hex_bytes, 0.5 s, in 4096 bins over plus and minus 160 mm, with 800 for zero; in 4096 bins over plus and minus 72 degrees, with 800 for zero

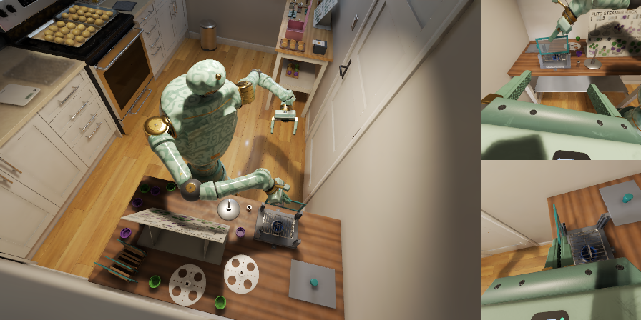R 296 965 427, 71 69 -16, -21 0 -98, 3. L 300 904 802, -14 34 -93, -93 27 24, 110. Base. Camera 1164, 6 83 56, 100 -7 0

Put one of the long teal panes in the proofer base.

78B7FE87A80383F802FFF800800800800800800000800800800
